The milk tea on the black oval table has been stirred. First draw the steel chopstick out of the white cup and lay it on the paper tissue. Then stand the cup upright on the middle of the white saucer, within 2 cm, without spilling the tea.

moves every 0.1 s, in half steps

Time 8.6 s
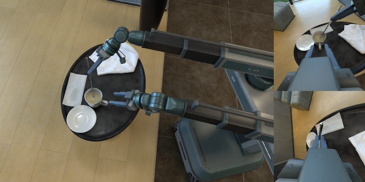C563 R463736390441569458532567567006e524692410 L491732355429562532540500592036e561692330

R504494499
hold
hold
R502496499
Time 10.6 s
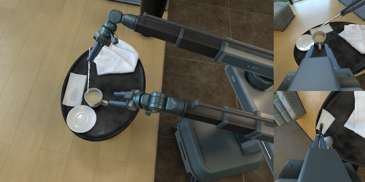C563 R461734406451566443575565510006e516692433 L491732355429562532540500592036e561692330

R479508492487516473500
R476508491486516471500
R475508489488514470500
R473508488488514470500
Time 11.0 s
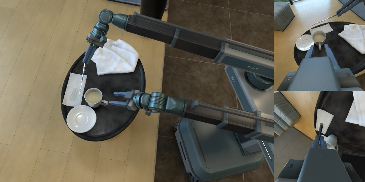C563 R456737405460571442588547495006e506692433 L491732355429562532540500592036e561692330

R470508486490514470500
R469506487490514470500
R469504487490512470500
R470504486491510471500
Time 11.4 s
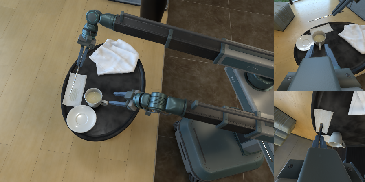C563 R448739402471574440596524483006e492692432 L491732355429562532540500592036e561692330

R478500490495508477500
R487498494496506487500
R494496496498504494500
hold
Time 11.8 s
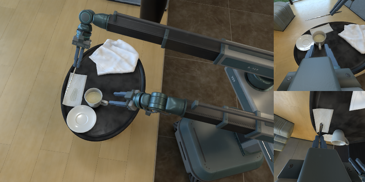C563 R445740401475575439597514479006e484692431 L491732355429562532540500591036e561692330

hold
hold
hold
hold
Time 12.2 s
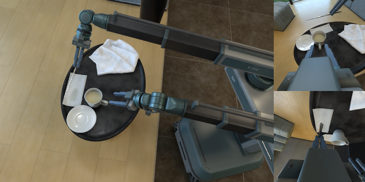C563 R445740401475575439597514479006e484692431 L491732355429562532540500592036e561692330

R502502499e498508501 L502502499e500508500
R502514499e498520501 L502516499e500520500
R502530499e496534501 L502530499e500534500
R501542497e495542497 L502542499e498542501
